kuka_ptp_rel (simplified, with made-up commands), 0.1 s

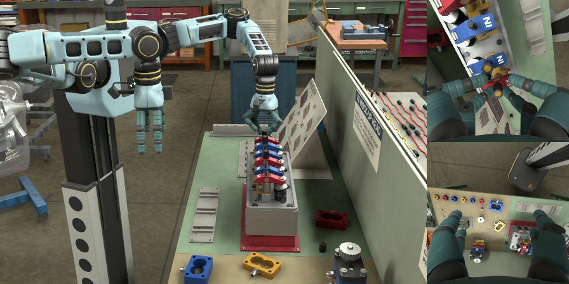R joints 1 111 17 133 -63 88 109, 330 -290 399, 0 0 -100, -44 90 0, 112, tips 19 -66 131, 19 66 131, -19 66 131, -19 -66 131. L joints 102 55 -115 112 -86 70 -125, 437 205 236, 0 -8 -100, -100 0 0, 26, tips 19 21 109, 19 -21 109, -19 -13 132, -19 14 132. Torso joints 845. Base. Camera 896 -1171 831, -39 83 -40, 91 41 -2

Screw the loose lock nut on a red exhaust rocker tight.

R: PTP_REL {A1 0.11, A2 0.07, A3 0.13, A4 -0.08, A5 0.21, A6 0.15, A7 -0.04}
L: PTP_REL {A1 0.95, A2 0.02, A3 -0.90, A4 0.22, A5 0.76, A6 0.31, A7 -8.25}
L: GRIP(26.3)
SET_torso({t1 -1.3})
